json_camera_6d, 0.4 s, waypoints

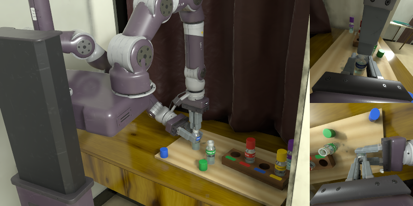R 158 88 1342, 6 91 41, -73 -24 64, 12. L 163 133 1360, 73 47 -49, -67 35 -66, 33. Base. Camera 770, -6 -91 -42
{"right": {"position": [0.158, 0.088, 1.342], "rotation": [-0.677, 0.342, -0.652, -0.733, -0.243, 0.635], "gripper": 0.012}, "left": {"position": [0.163, 0.133, 1.360], "rotation": [0.138, -0.809, -0.571, -0.670, 0.349, -0.655], "gripper": 0.033}, "base": [0.000, 0.000, 0.000]}

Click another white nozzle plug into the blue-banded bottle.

{"right": {"position": [0.160, 0.089, 1.343], "rotation": [-0.677, 0.341, -0.652, -0.733, -0.243, 0.635], "gripper": 0.009}, "left": {"position": [0.165, 0.134, 1.361], "rotation": [0.137, -0.809, -0.571, -0.673, 0.347, -0.653], "gripper": 0.031}, "base": [0.000, 0.000, 0.000]}
